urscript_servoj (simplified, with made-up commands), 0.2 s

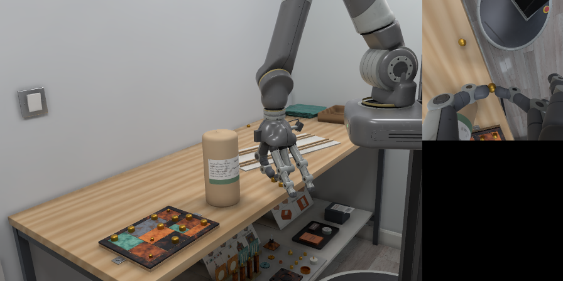R joints -20 20 4 142 -11 20 -108, 362 130 76, 1 0 -100, -67 74 -1, 9, tips 0 -19 158, 30 115 164, 0 14 160, -30 115 165. Torso joints 715. Base. Camera 268 1203 510, 24 -93 -28, -97 -23 -5
servoj([-0.3406, 0.3572, 0.0738, 2.4785, -0.1960, 0.3529, -1.8820])
rq_move(239)
set_thumb([0.000, -0.019, 0.158])
set_index([0.030, 0.115, 0.164])
set_middle([0.000, 0.014, 0.160])
set_ring([-0.030, 0.115, 0.165])
set_torso([0.715])
set_base([0.000, 0.000, 0.0000])

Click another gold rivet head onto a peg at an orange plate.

servoj([-0.4409, 0.4051, 0.1183, 2.3828, -0.2333, 0.4214, -1.8514])
rq_move(246)
set_thumb([0.000, -0.017, 0.157])
set_index([0.030, 0.116, 0.164])
set_middle([0.000, 0.013, 0.159])
set_ring([-0.030, 0.120, 0.161])
set_base([0.000, 0.000, -0.0003])
